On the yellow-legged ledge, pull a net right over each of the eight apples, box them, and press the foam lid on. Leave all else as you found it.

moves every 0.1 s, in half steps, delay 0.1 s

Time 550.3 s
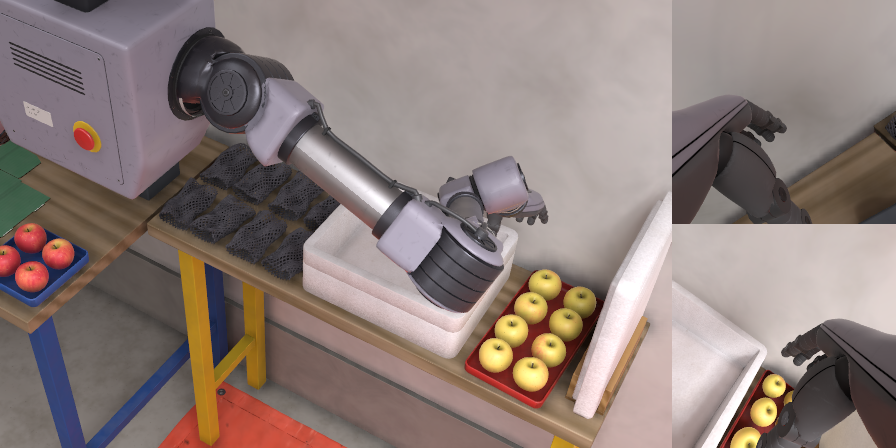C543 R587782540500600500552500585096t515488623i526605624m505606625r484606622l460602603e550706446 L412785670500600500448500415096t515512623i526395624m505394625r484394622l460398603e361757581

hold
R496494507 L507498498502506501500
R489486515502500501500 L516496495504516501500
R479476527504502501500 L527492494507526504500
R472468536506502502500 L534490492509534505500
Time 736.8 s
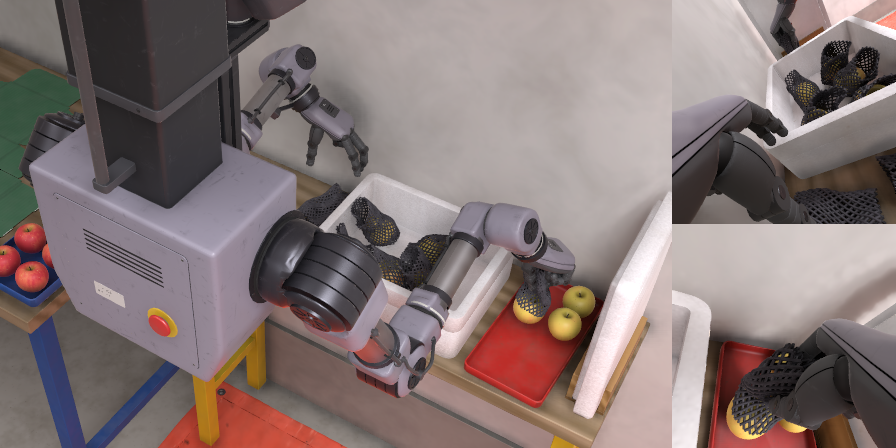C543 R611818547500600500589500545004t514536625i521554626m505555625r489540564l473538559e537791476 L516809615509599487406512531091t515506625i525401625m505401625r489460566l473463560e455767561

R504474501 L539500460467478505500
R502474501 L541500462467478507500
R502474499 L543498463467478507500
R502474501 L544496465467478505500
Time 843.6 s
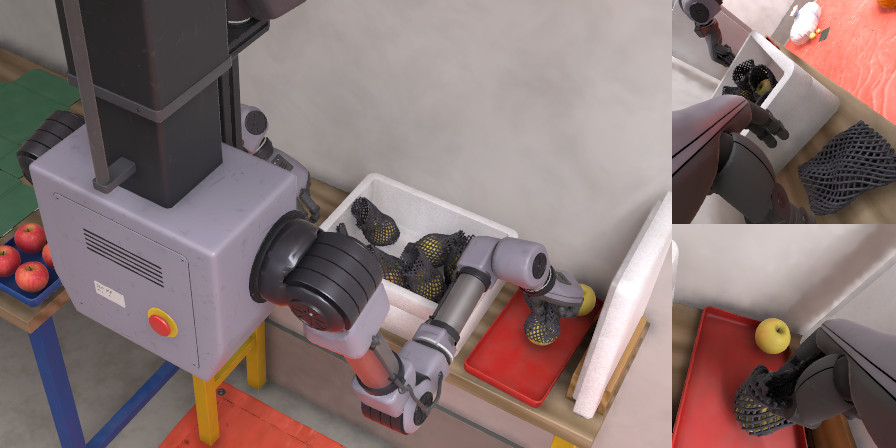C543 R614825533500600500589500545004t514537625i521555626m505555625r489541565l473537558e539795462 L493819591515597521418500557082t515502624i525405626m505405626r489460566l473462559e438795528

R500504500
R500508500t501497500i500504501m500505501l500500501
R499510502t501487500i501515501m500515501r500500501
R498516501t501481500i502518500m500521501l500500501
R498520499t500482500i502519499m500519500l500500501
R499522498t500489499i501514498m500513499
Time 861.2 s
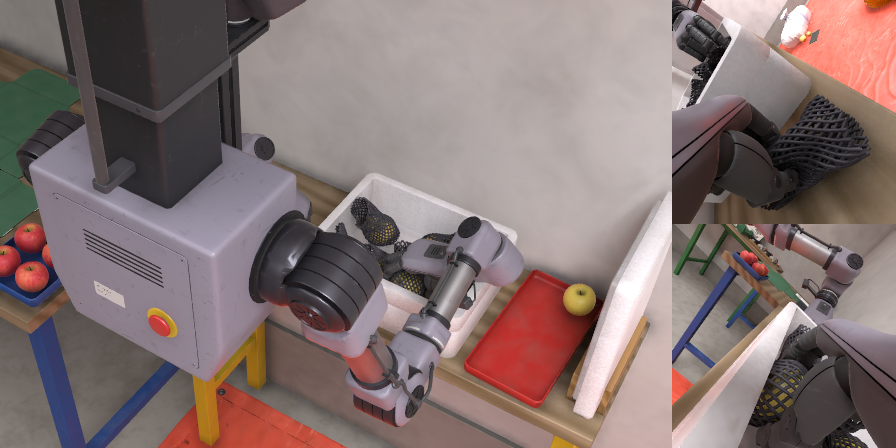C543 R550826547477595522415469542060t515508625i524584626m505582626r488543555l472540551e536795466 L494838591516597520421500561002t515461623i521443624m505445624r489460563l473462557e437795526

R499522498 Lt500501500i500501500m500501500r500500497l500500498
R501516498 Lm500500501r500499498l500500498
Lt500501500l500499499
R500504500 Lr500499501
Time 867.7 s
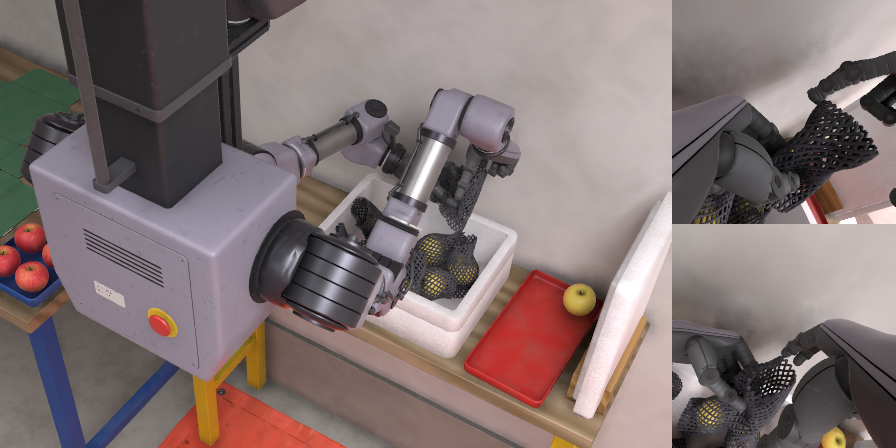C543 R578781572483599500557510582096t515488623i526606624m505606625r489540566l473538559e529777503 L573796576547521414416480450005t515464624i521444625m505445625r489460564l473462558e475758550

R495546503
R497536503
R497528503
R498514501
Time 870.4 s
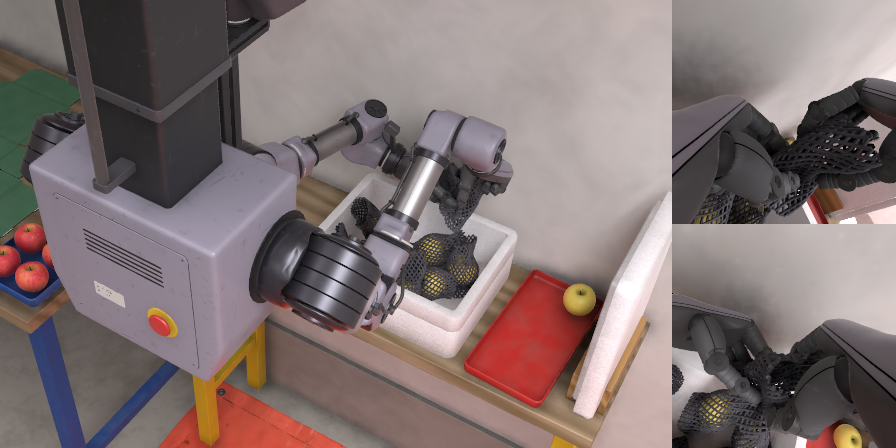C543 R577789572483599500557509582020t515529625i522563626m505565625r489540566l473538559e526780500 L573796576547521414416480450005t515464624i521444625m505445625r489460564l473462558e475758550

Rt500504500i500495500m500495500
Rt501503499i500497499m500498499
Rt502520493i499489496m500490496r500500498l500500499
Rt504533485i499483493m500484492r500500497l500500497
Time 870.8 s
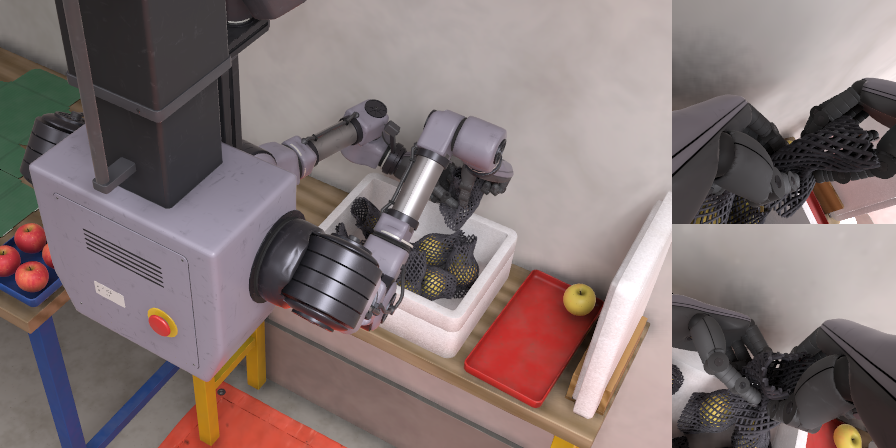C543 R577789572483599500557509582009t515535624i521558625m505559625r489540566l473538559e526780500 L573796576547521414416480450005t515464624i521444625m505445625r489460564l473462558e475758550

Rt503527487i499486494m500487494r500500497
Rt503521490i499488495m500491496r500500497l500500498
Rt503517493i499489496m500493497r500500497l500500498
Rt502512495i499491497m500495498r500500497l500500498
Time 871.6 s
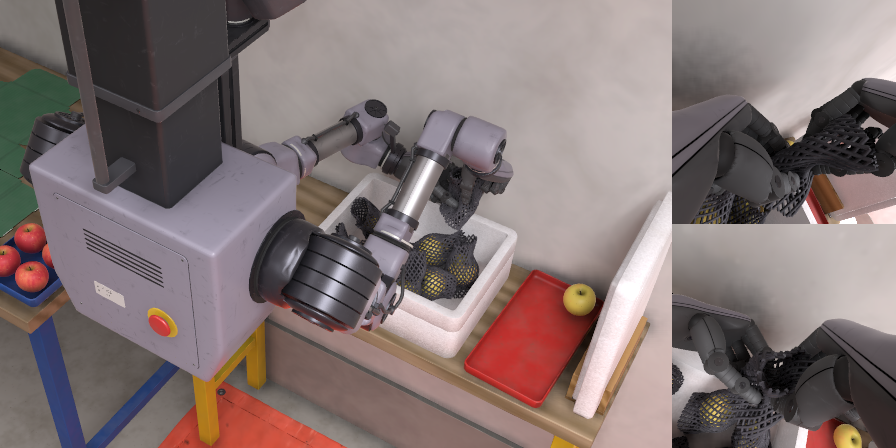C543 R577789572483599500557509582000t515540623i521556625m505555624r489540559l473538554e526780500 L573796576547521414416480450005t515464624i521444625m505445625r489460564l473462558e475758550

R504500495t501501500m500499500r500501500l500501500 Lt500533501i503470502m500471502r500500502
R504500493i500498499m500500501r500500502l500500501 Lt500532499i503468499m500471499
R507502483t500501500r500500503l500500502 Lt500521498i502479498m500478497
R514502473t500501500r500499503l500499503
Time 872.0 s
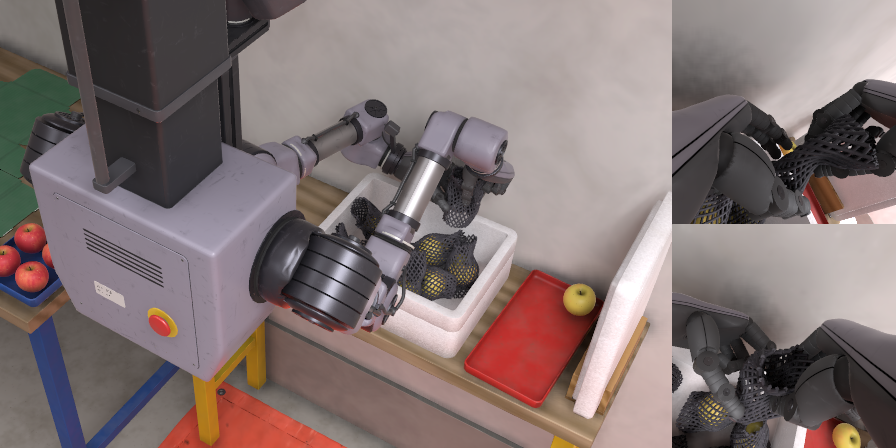C543 R578789571483599501557509582003t515538624i521556625m505556625r488541559l473539553e527781499 L573796576547521414416480450069t515496625i524411626m505413627r489460566l473462559e475758550

R522504463t500501500i500499500r500499503 L486506510506498500500
R528502456498502499500i500499500l500500502 L466512529515496500500
R539504455499512496500t500501500r500500502l500500502 L437518548522494503500
R553504458498526493500 L416518556530492503500
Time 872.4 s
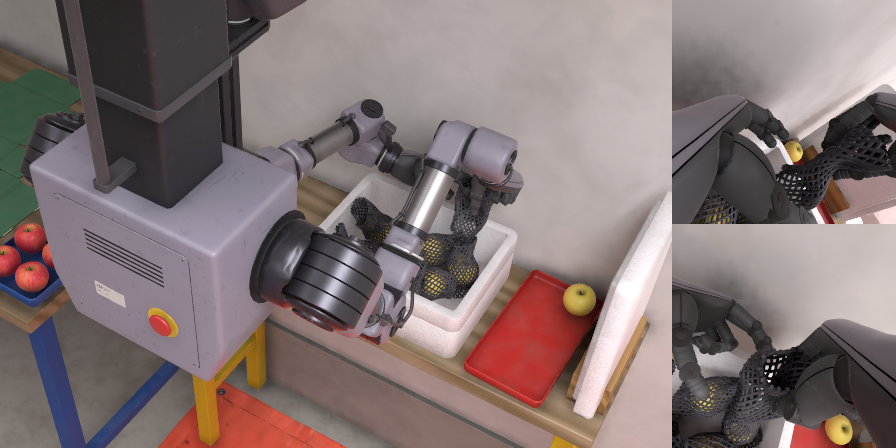C543 R582790565483599500557510581003t515538624i521556625m505556625r489540562l473538556e530783495 L570798579548525416417483448082t515502624i525405626m505405625r489460566l473462559e473762549

R567506466499536491500r500500501 L403514550535492502500
R577508475499540489500r500500501 L393510541537490503500
R581510483500540487500 L388504531538490505500
R579514488500538487500r500500501l500500501 L386502524538490505500
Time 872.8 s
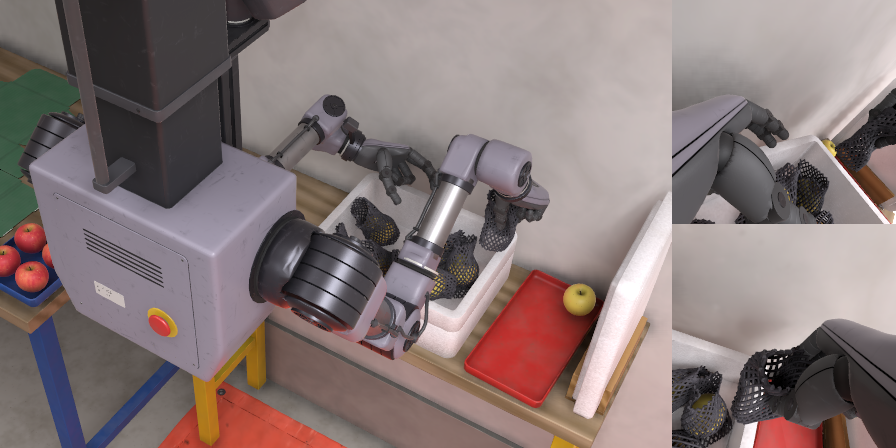C543 R597791557490599503577506564003t515538624i521556625m505556625r489540564l473538557e538785489 L549801591553548429421496438082t515502624i525405626m505405625r489460566l473462559e458781540

R581518489500538487500 L385498521538490505500
R581520489500538487500 L386496517536490507500
R583520490500540487500 L385494513536488507500
R580522491502540488500 L389492508536488507500
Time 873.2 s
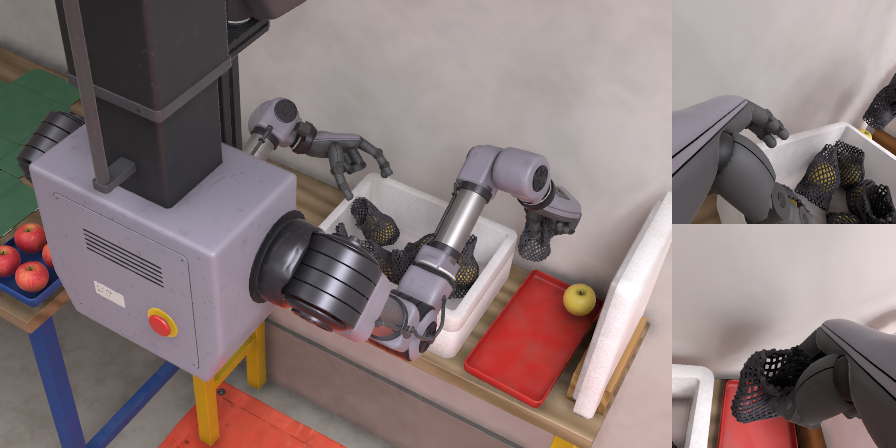C543 R612795555498600504590500544003t515538624i521556625m505556625r489540564l473538558e542783488 L528802596555565447426508433082t515502624i525405626m505405625r489460566l473462559e447789534

R576530490502540486500 L385492507538488507500
R571538488502538486500 L386490505537488509500
R553542489502534488500 L386490503537488509500
R533540493500526492500 L391488502537488509500
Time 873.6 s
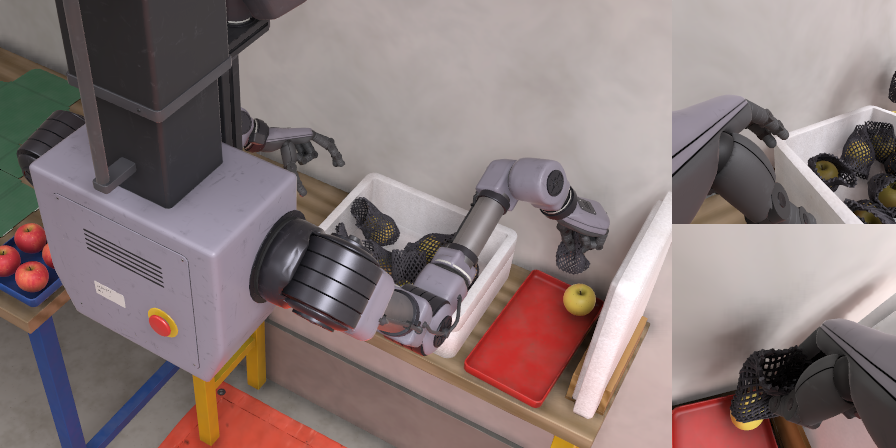C543 R629802552508600504598491515003t515538624i521556625m505556625r489540564l473538558e548780489 L502800598554580474432524431082t515502624i525405626m505405625r489460566l473462559e424798525

R515528498500516494500 L391488500536488511500
R504514501 L396486500536490511500
R499504502501502498500 L408488499532490512500
L423490498528492511500
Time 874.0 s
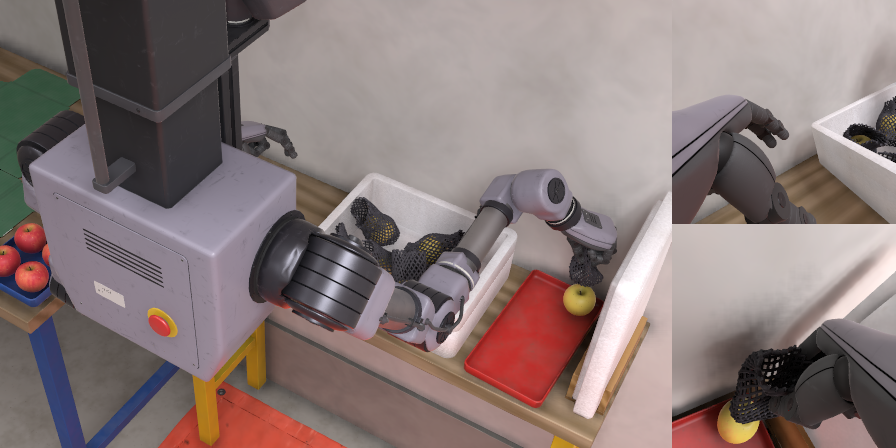C543 R632806551512599503599488505003t515538624i521556625m505556625r489540564l473538558e548779490 L479798600549587501435537434082t515502624i525405626m505405625r489460566l473462559e399798519

L450492499519494506500
L475496499
hold
hold
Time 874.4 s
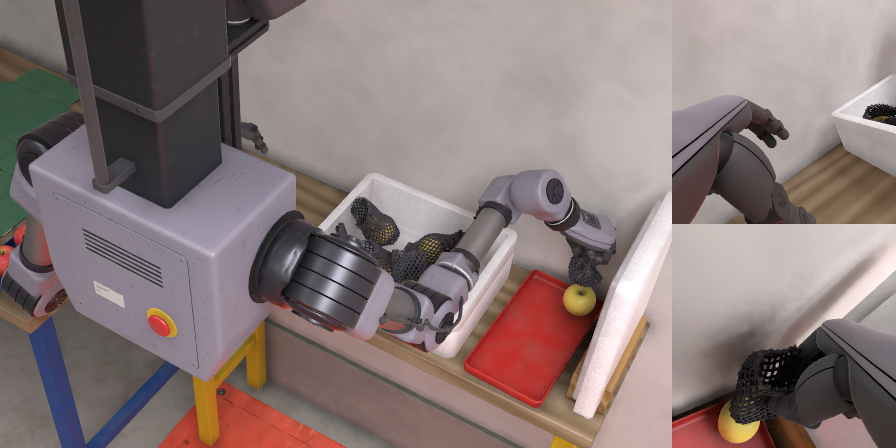C543 R632806552512599503599488505003t515538624i521556625m505556625r489540564l473538558e548780490 L470796600545588513436542436082t515502624i525405626m505405625r489460566l473462559e390795517

hold
R500502500
R499510496
R499518491
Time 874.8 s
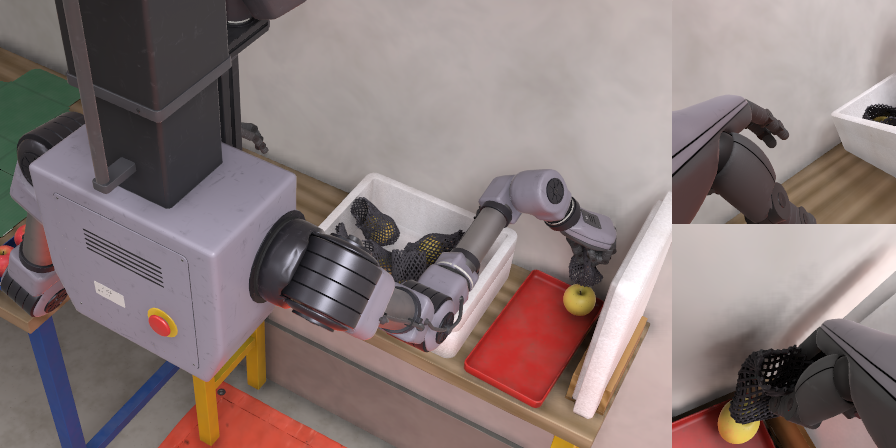C543 R632807552512599503599488505003t515538624i521556625m505556625r489540564l473538558e548780490 L470796600546588512436542436082t515502624i525405626m505405625r489460566l473462559e390795517

R497530489
R499536491 L500500500
R502538494
R504534499
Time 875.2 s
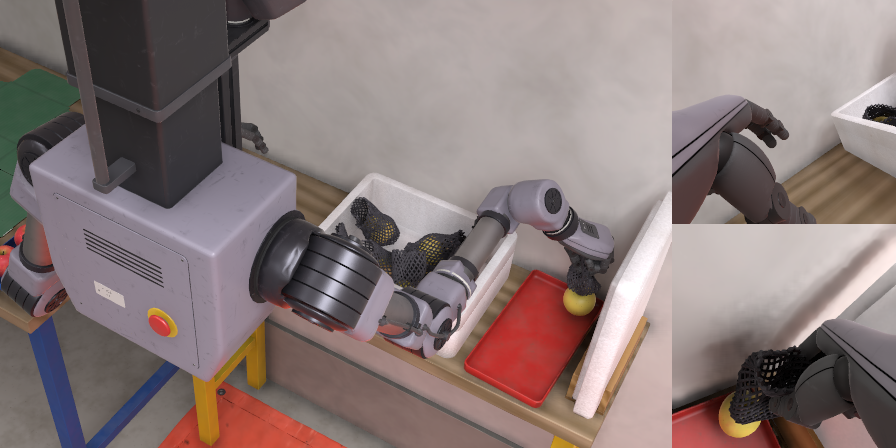C543 R632813550512599503599488505003t515538624i521556625m505556625r489540564l473538558e547782487 L470796600546588512436542436082t515502624i525405626m505405625r489460566l473462559e390795517

R504532501
R504532501
R504530501
R504528501
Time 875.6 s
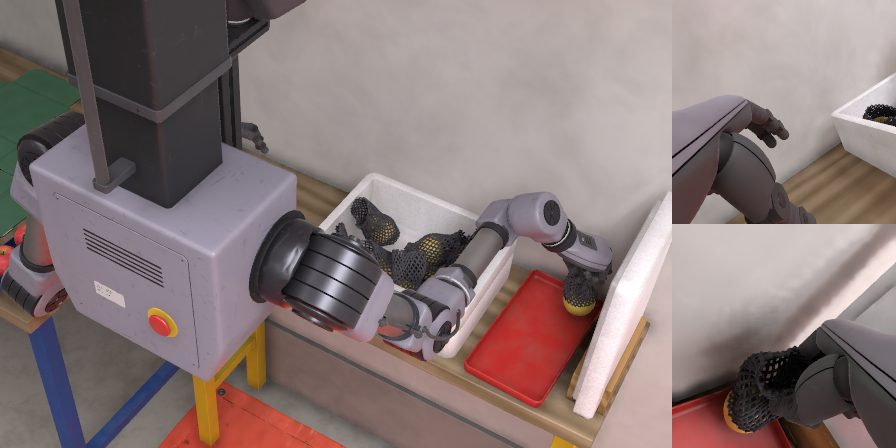C543 R633819550512599503599488505003t515538624i521556625m505556625r489540564l473538558e547782487 L471796600546588512436542436082t515502624i525405626m505405625r489460566l473462559e390795517

R503524505
R501522509
R501516511
R501512509
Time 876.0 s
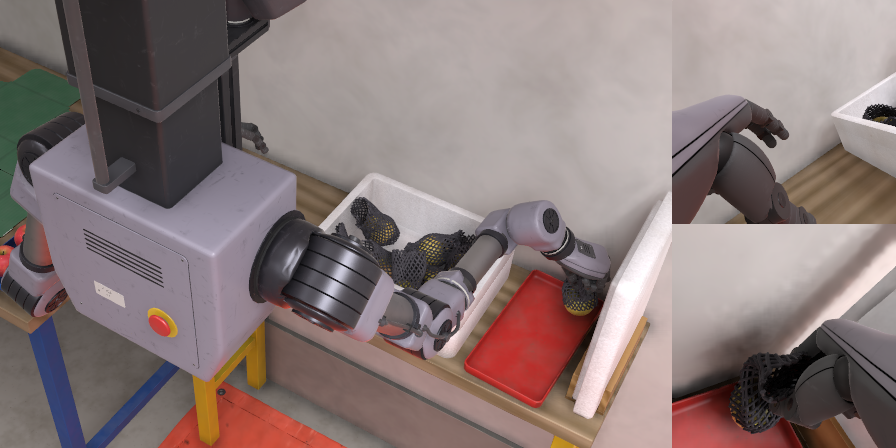C543 R633824551512599503599488505003t515538624i521556625m505556625r489540564l473538558e547781488 L470796600546588512436542436082t515502624i525405626m505405625r489460566l473462559e390795517

R501506504
hold
hold
R500502500t500499500i500501500m500502500
R501506502t500491501i501509501m500510501r500500501
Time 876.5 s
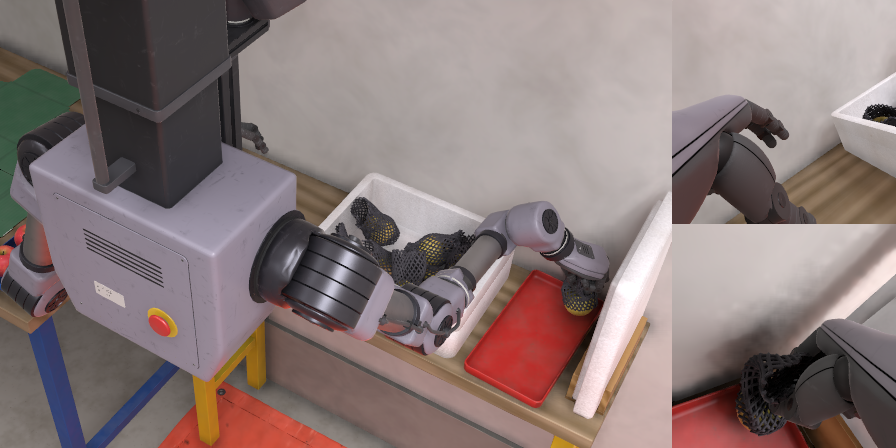C543 R633825552512599503599488505004t515537624i521556625m505556625r489540564l473538558e548780489 L471796600546588512436542436082t515502624i525405626m505405625r489460566l473462559e390795517

R501508502t500482500i502518500m500518500l500499501
R501510502t500481500i502519500m500519500r500500501
R501516502i502516499m500515499r500500501
R502520501i501510499m500510499
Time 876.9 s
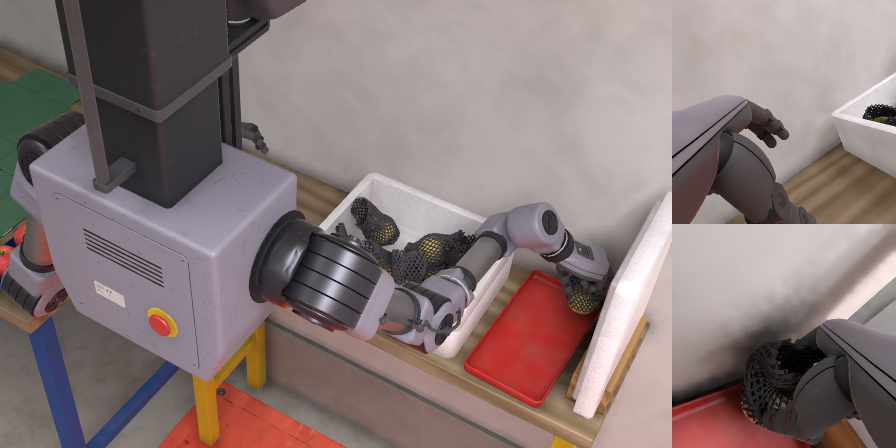C543 R634827552512599503599488505043t515519625i523576625m505576625r489540566l473537559e548780490 L471796600546588512436542436082t515502624i525405626m505405625r489460566l473462559e390795517

R500522500i501506500
R501524498i500503500
R501526498m500499500
R499528498i500497500m500498501
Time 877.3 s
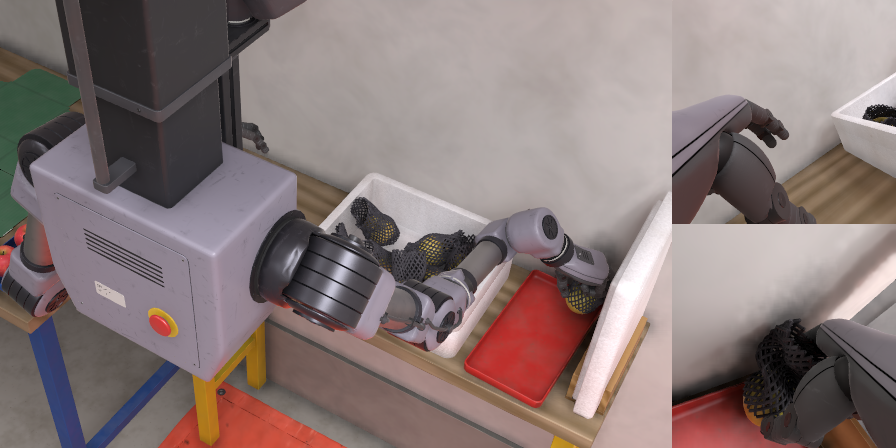C543 R635831553513599503599487505054t514514625i524584625m505582624r489540566l473537559e548779490 L471796600546588512436542436082t515502624i525405626m505405625r489460566l473462559e390795517

R498524499t501507499i500498500m500500501
R496524499t502510499i500496500m500499500r500500497l500501498
R490518499l500500498
R484514497r500500497l500500497
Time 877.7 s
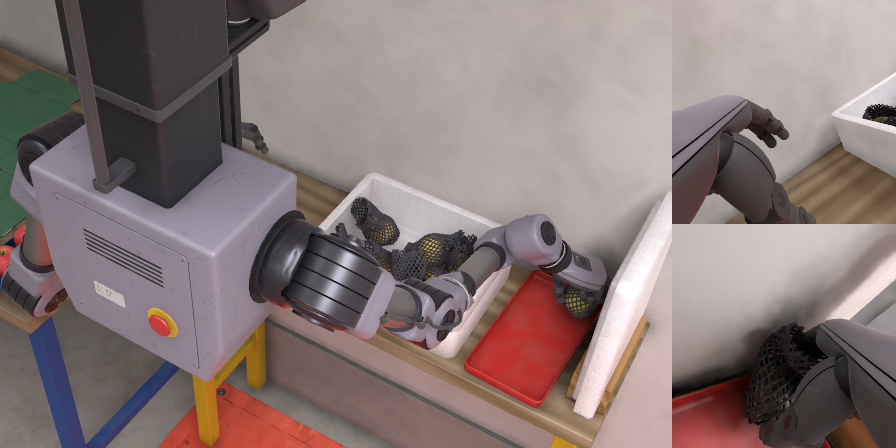C543 R634834553512599503599487505058t514512624i524586625m505585625r489540564l473538558e548779490 L471796600546588512436542436082t515502624i525405626m505405625r489460566l473462559e390795517

R486516498m500496500r500500497l500500498
R492518500r500501498
R498516499l500501499
R498514499l500501499
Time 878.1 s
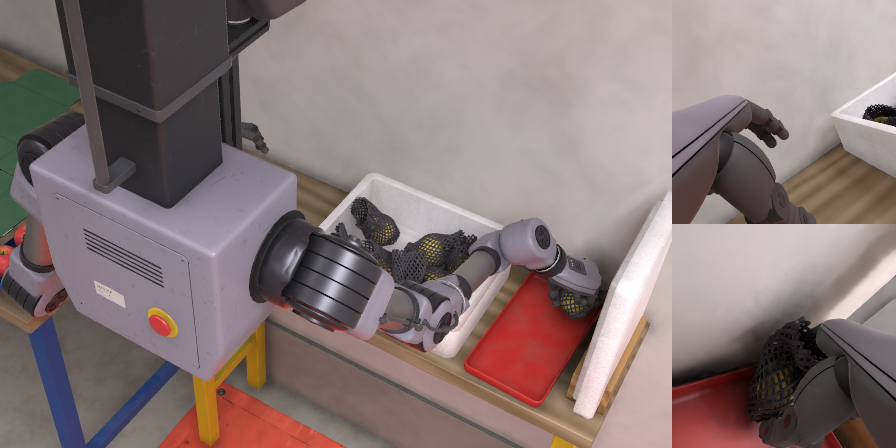C543 R632837552512599503599488505057t515513624i524586625m505585625r488541561l473538556e547780490 L471796600546588512436542436082t515502624i525405626m505405625r489460566l473462559e390795517

hold
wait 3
R500500500i500495501
R500496500t500503500i500497501m500499500r500499501l500500501
R498488499t500496501i500500501m500502500r500499503l500499503
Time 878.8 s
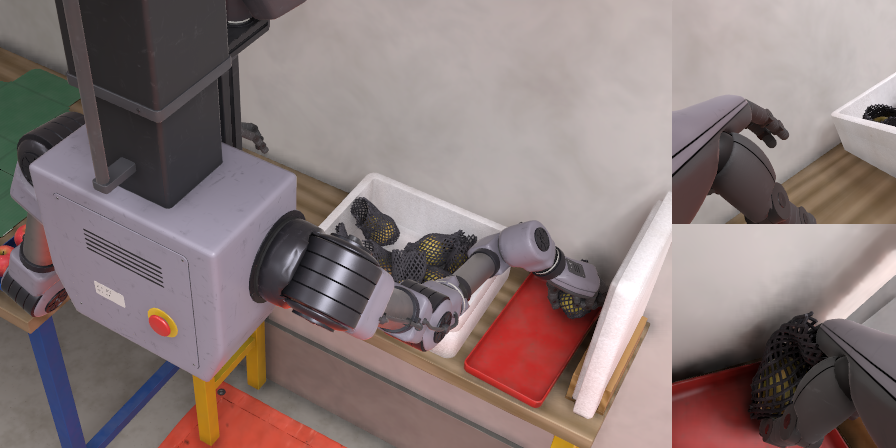C543 R632838552512599503599488505056t515515624i524586625m505584625r488541561l473539555e547780490 L471796600546588512436542436082t515502624i525405626m505405625r489460566l473462559e390795517

R498478499t500492500i500502500m500504500r500499505l500499504
R498468499t500492500i500502500m500504500
R496464499t501494500i500502500
R494468498t500497500
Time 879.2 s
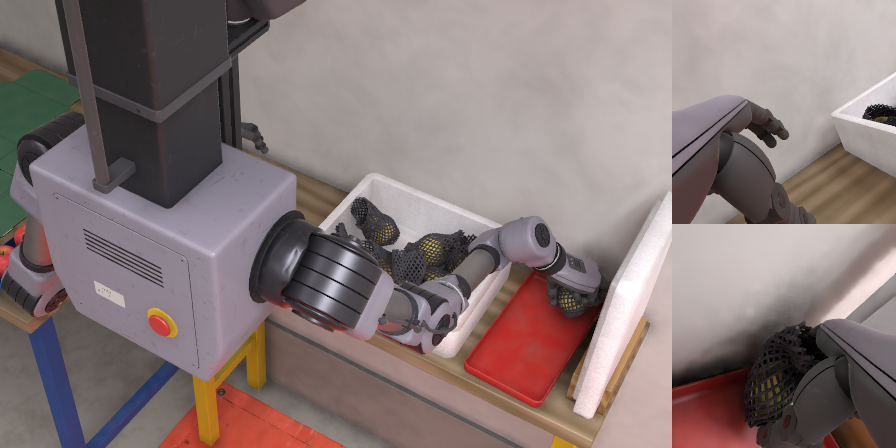C543 R632833552512599503599488505067t515506625i524588626m505588625r489540566l473538559e546781489 L471796600546588512436542436082t515502624i525405626m505405625r489460566l473462559e390795517

R496476499t500500499
R498486499t500501500
Rt500502500i500499500m500498500r500500499
Rt500504501i500498500m500496500r500500497l500500498
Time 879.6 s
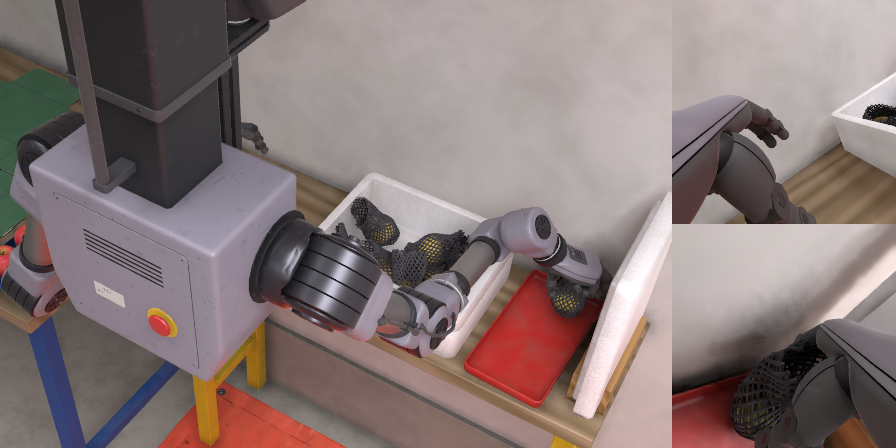C543 R631829552512599503599488505069t515505624i524589626m505588625r489540566l473538559e546782488 L471796600546588512436542436082t515502624i525405626m505405625r489460566l473462559e390795517

Rt500503500
Rt500504500i500497500m500497500r500500497l500500497
R501502504t500505500i500497500m500497500r500500497
R500504506t500505500i500496500m500496500l500500498
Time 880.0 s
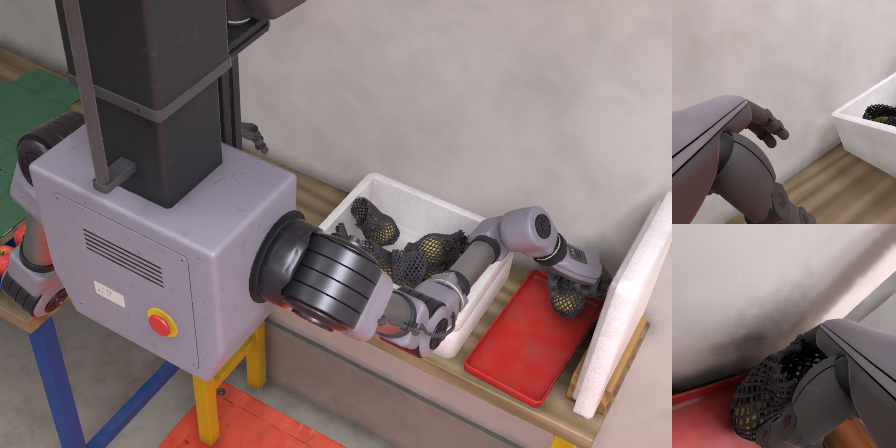C543 R631829552512599503599488505061t515509625i524586626m505584626r489540563l473538556e546781489 L470796600546588512436542436082t515502624i525405626m505405625r489460566l473462559e390795517

R498504508t500506499i500496499m500496499r500500497l500500498
R498506508t500505499i500496499m500496499l500500498
R498512506t501506500i500495500m500495500r500501498l500501498
R501516502t501505500i500495500m500495500
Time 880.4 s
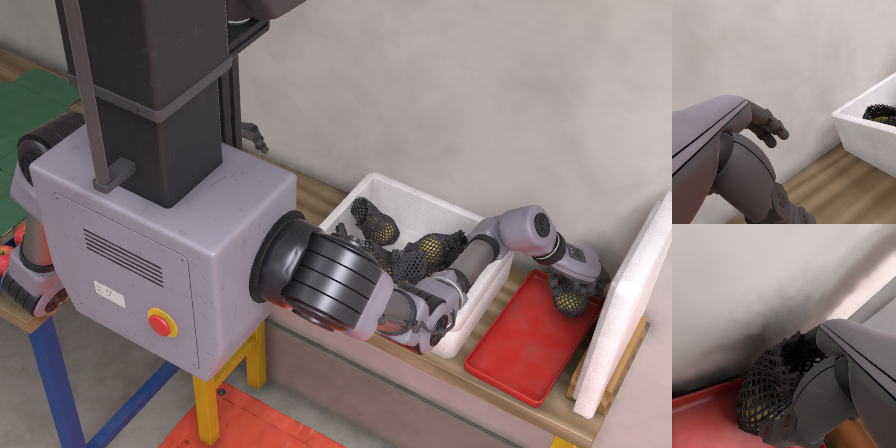C543 R631830554512599503599488505050t515515624i524581625m505579625r489540559l473538554e546781490 L470796600546588512436542436082t515502624i525405626m505405625r489460566l473462559e390795517

R502518501t501505500i500495500m500496500r500501499l500501499
R500524500t501506500m500496500r500501499l500501499
R498530499r500501499
R499536498
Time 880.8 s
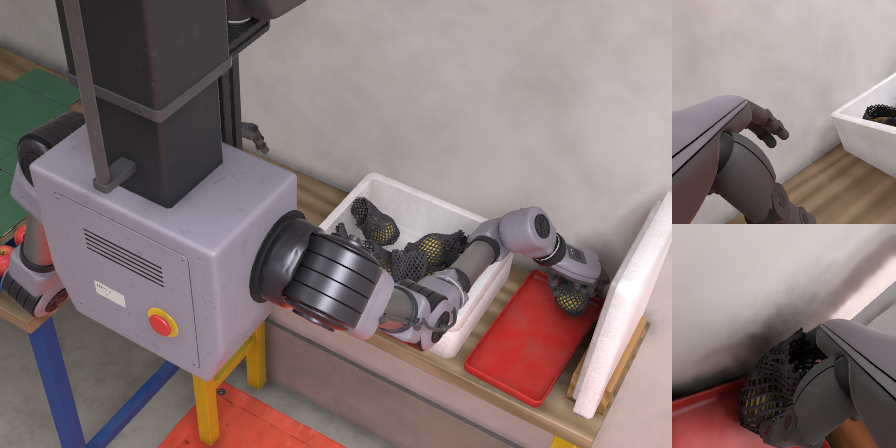C543 R632831554513599503599487505052t514512624i523579625m505578625r488542558l472539553e546780491 L471796600546588512436542436082t515502624i525405626m505405625r489460566l473462559e390795517

R497534497m500495499
R497526497t501512499
R497518497
hold
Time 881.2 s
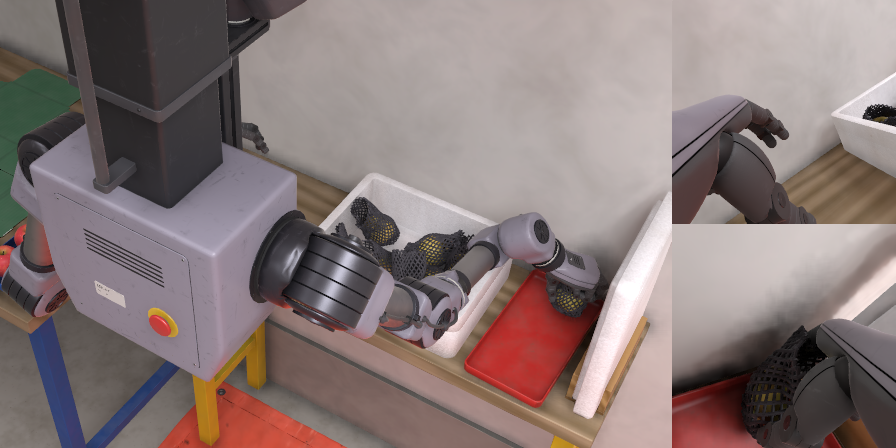C543 R632835554512599503599488505057t514509625i524581625m505580626r488542558l472539552e547779491 L471797600546588512436542435082t515502624i525405626m505405625r489460566l473462559e390795517

hold
hold
hold
hold
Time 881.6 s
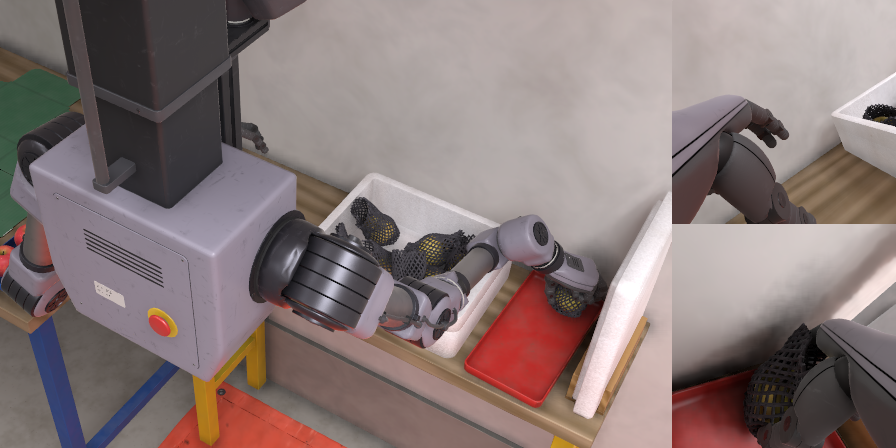C543 R632836554512599503599488505057t514509624i524582625m505579626r488542558l472539552e547779491 L471796600546588512436542436082t515502624i525405626m505405625r489460566l473462559e390795517

hold
hold
hold
Rt501514499i499492500m500494499
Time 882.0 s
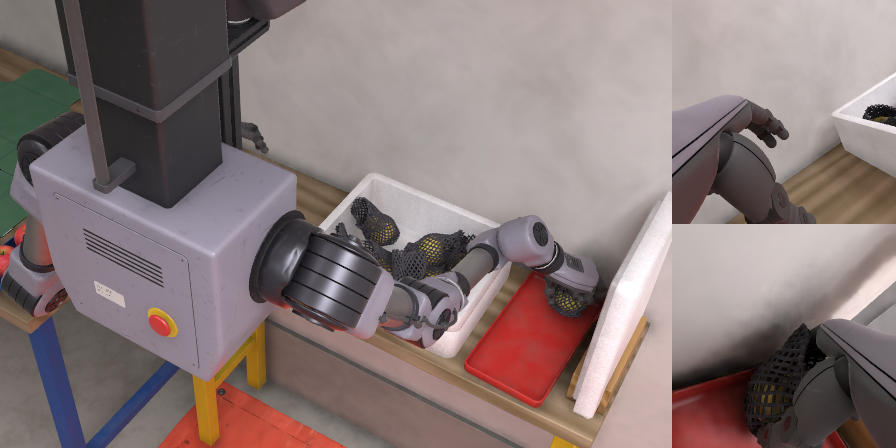C543 R632836554512599503599488505057t514509624i524582625m505579626r488542558l472539552e547779491 L471796600546588512436542436082t515502624i525405626m505405625r489460566l473462559e390795517

Rt501517499i499491500m500492499r500500499
R500500500l500501499
R500496500i499491499r500501499
R500488500m500493498r500501499
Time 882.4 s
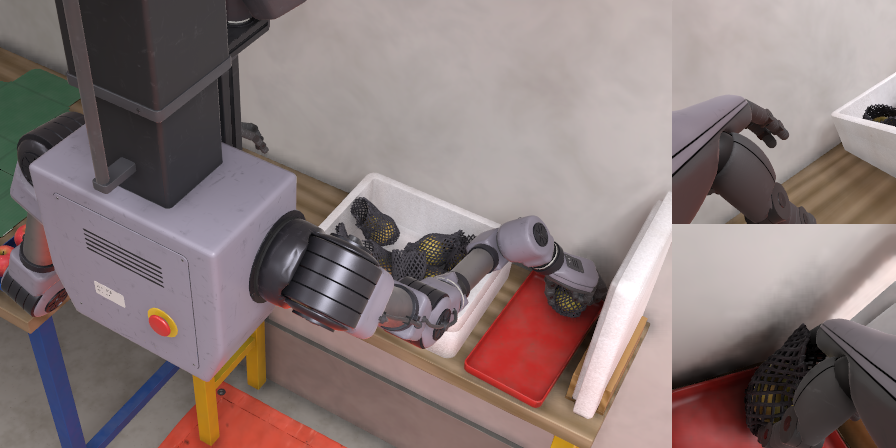C543 R632836554512599503599488505056t514510624i524582626m505579626r488542557l472540552e547779491 L471796600546588512436542436082t515502624i525405626m505405625r489460566l473462559e390795517

R500480500
R498462499
R496444499
R492426500499498502500l500500499
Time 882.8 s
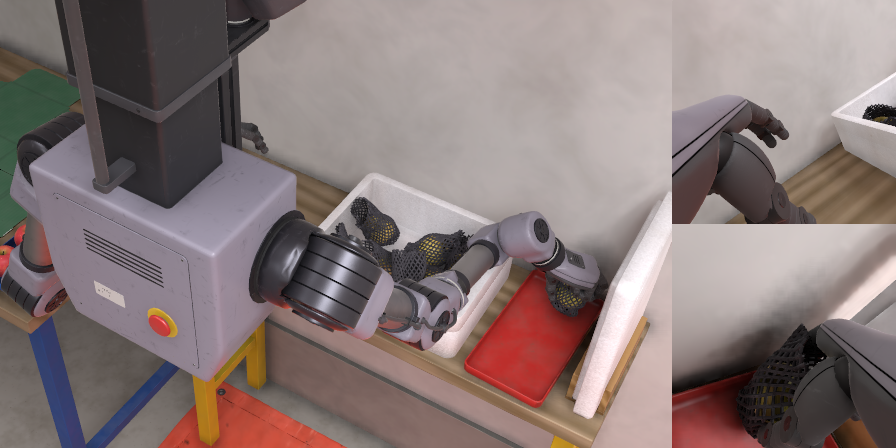C543 R631831554512599503599488505056t514509624i524581625m505579625r488543556l472540551e546781490 L470796600546588512436542436082t515502624i525405626m505405625r489460566l473462559e390795517

R490414499499492502500
R484410499497480503500
R478416497494468506500
R472426496495462509500
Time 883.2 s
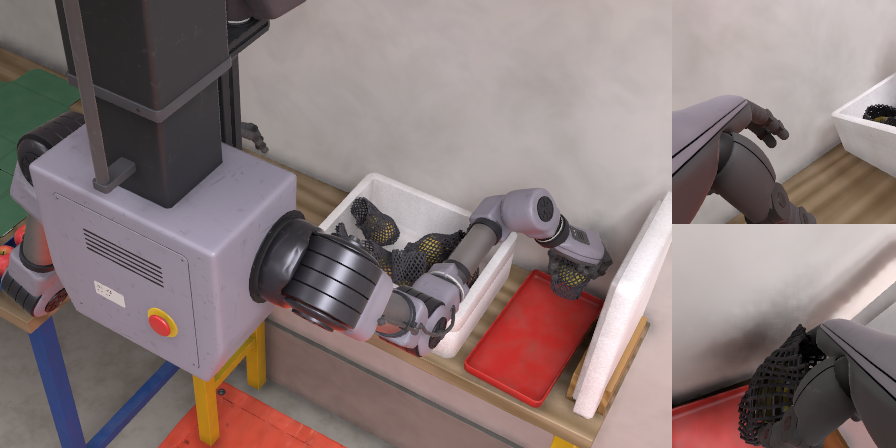C543 R629816553511599503599489512056t514509624i524581625m505579625r488543556l472540551e545782488 L471796600546588512436542436082t515502624i525405626m505405625r489460566l473462559e390795517

R469430491495460509500
R466440488495460509500
R464444487495460509500
R469452491496466507500
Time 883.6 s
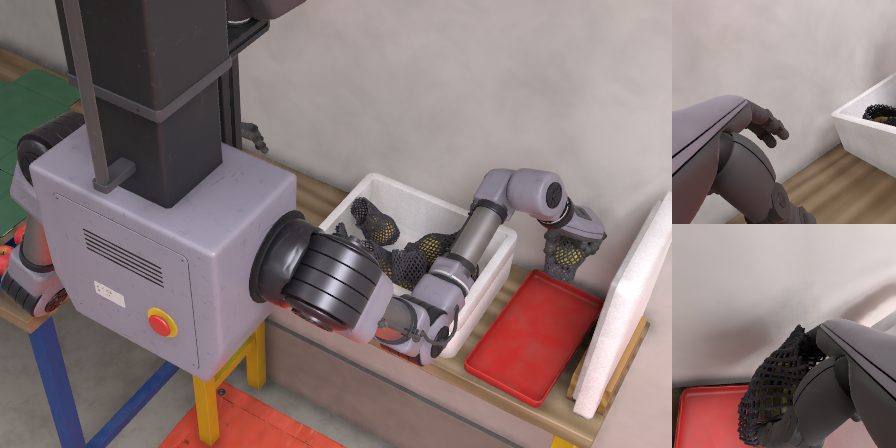C543 R621800551504600502591496542056t514509624i524581625m505579625r488543556l472540550e547784484 L470796600546588512436542436082t515502624i525405626m505405625r489460566l473462559e390795517

R476462491496474505500
R485478495499484504500
R494492498
R500500500499500502500
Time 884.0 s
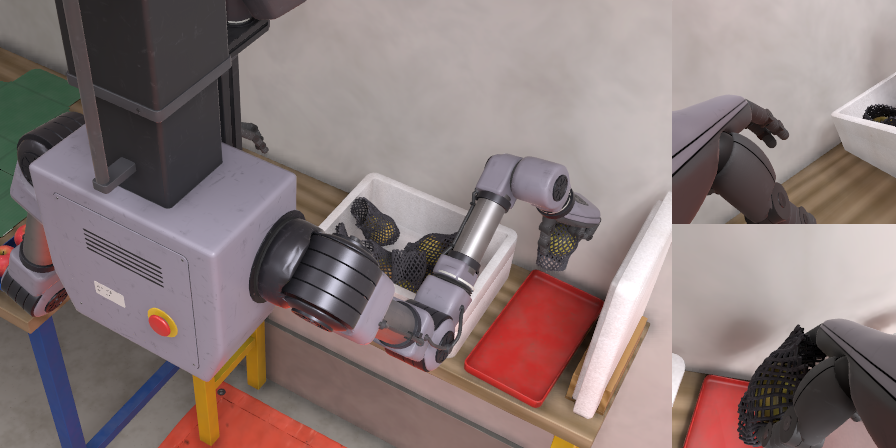C543 R617794550501600500583499556056t514509624i524581625m505579625r488543556l472540550e548784483 L470796600546588512436542436082t515502624i525405626m505405625r489460566l473462559e390795517

hold
hold
hold
B499502500
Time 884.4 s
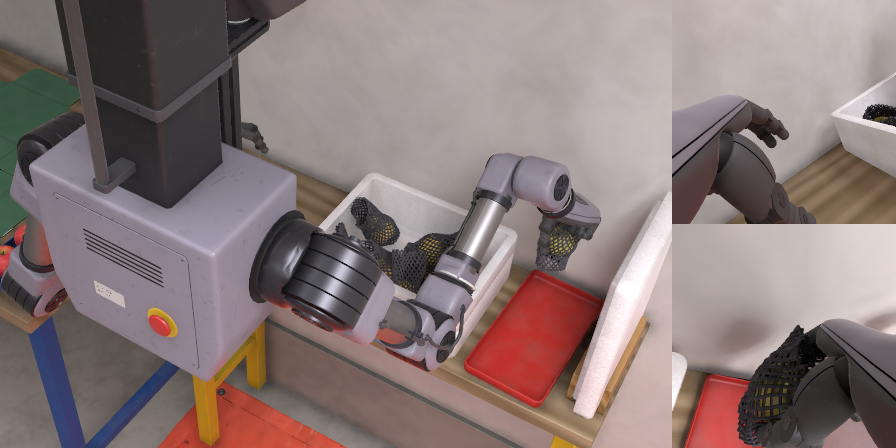C543 R617794550500600500583500556056t514509624i524581625m505579625r488543556l472540550e548783483 L470796600546588512436542436082t515502624i525405626m505405625r489460566l473462559e390795517

B497503500
B496504500
B495505500
B495506500
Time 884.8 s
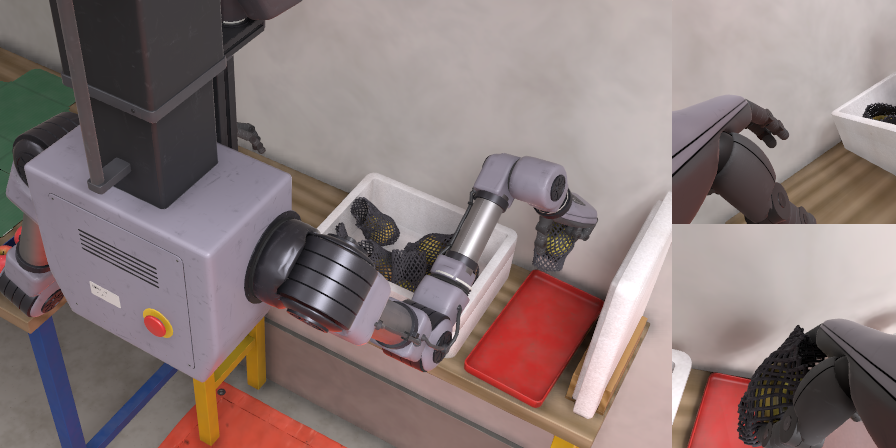C543 R615794549500600500583500555056t514509624i524581625m505579625r488543556l472540550e546783483 L469796599546588512436542435082t515502624i525405626m505405625r489460566l473462559e388795517

B494507500
B494508500
B493508500
B493508500
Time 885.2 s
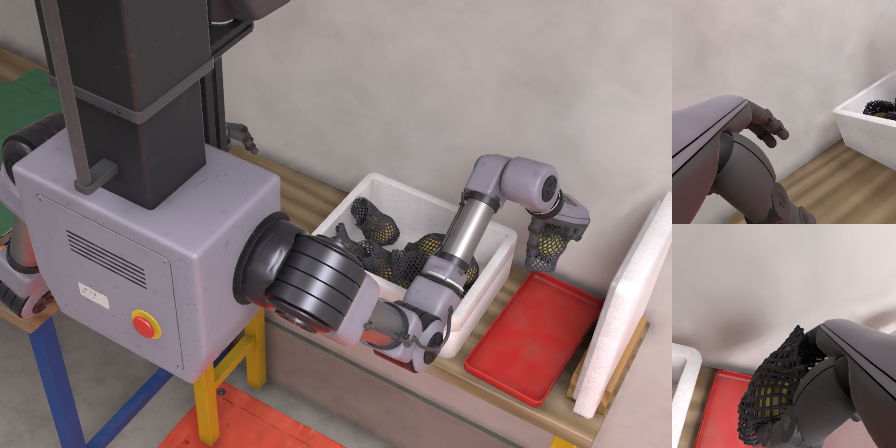C543 R611794549500600500583500555056t514509624i524581625m505579625r488543556l472540550e542783482 L464796599546588512436542436082t515502624i525405626m505405625r489460566l473462559e384795516

B492508500
B493508500
B493508500
B494507500
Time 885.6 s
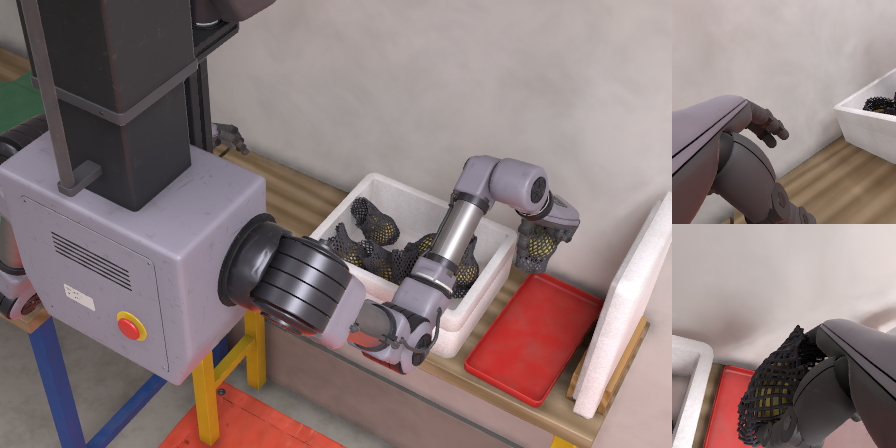C543 R606794548500600500583500555056t514509624i524581625m505579625r488543556l472540550e538783481 L460796598546588512436542435082t515502624i525405626m505405625r489460566l473462559e379795515

B495506500
B496505500
B496505500
hold
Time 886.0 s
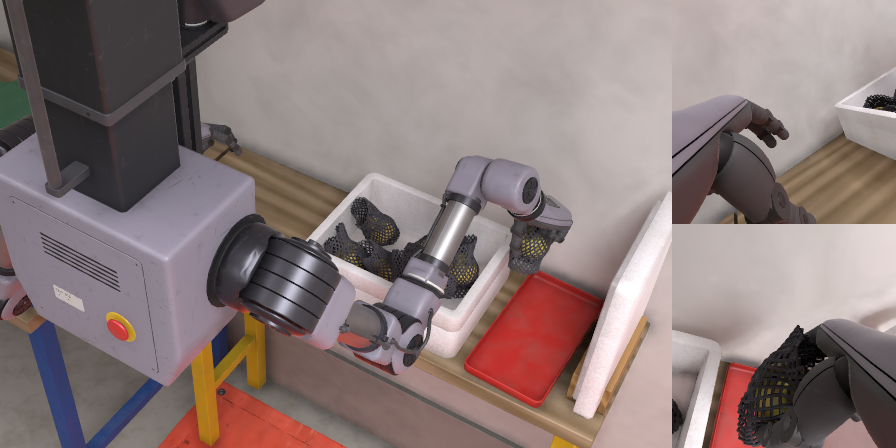C543 R604794548500600500583500555056t514509624i524581625m505579625r488543556l472540550e535783481 L457796598546588512436542436082t515502624i525405626m505405625r489460566l473462559e377795515

B498502500
hold
B499501500
B499502500
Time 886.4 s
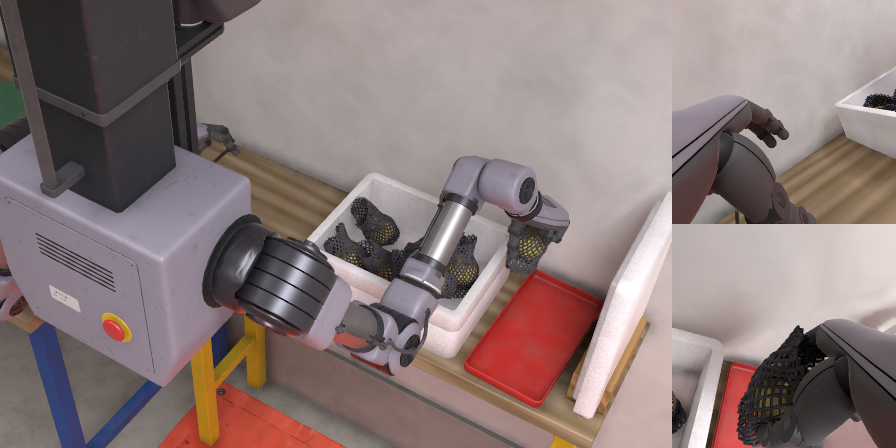C543 R603794548500600500583500555056t514509624i524581625m505579625r488543556l472540550e534783481 L456796597546588512436542436082t515502624i525405626m505405625r489460566l473462559e376795515

B497503500
B496504500
B495505500
B495507499
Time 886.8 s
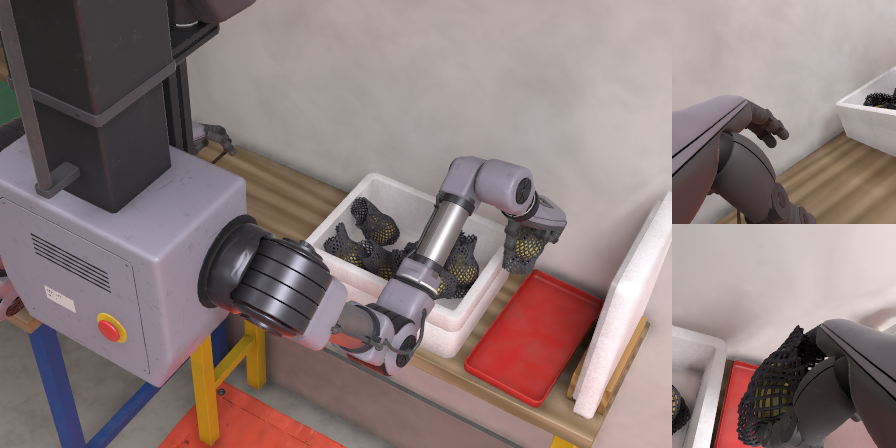C543 R601794547500600500583500555056t514509624i524581625m505579625r488543556l472540550e532783480 L454796597546588512436542435082t515502624i525405626m505405625r489460566l473462559e374795514

B494508499
B493508500
B493507500
B493508500
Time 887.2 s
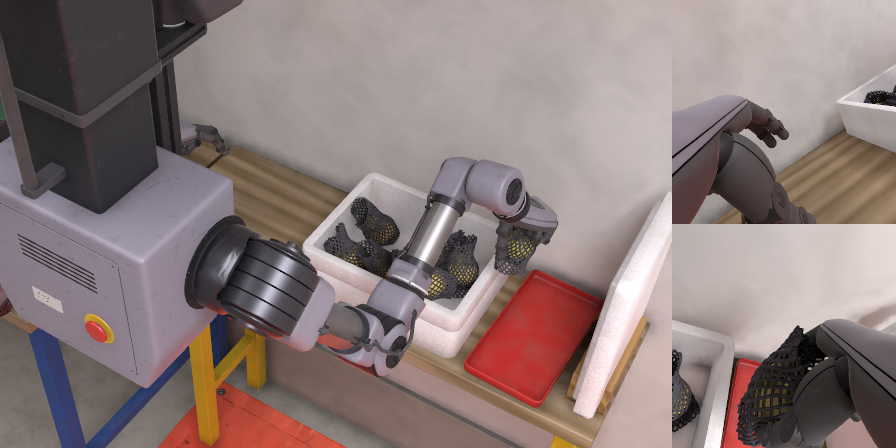C543 R597794547500600500583500555056t514509624i524581625m505579625r488543556l472540550e529783480 L451796597546588512436542436082t515502624i525405626m505405625r489460566l473462559e371795514

B493508500
B493508500
B493507500
B494507500
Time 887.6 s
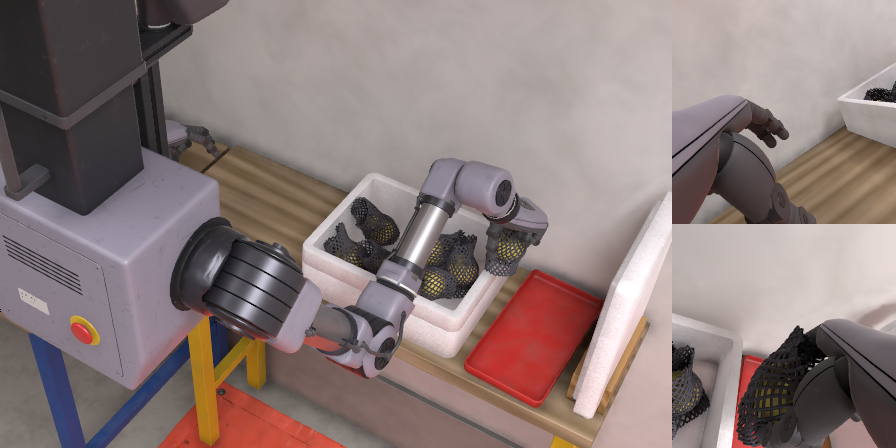C543 R593794546500600500583500555056t514509624i524581625m505579625r488543556l472540550e525783479 L447796596546588512436542436082t515502624i525405626m505405625r489460566l473462559e366795513

B495506500
B496505500
B497504500
B498503500
